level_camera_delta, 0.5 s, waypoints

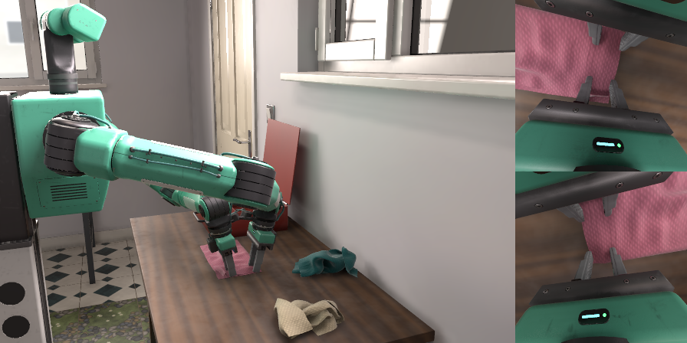R -19 601 1297, -21 98 -4, -32 -3 95, 33. L -91 602 1273, 18 98 9, 34 3 -94, 33. Base. Camera 618, 0 23 97, 100 2 0

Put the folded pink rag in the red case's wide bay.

R498501506500500500490 L499502507501500501490 B500500500
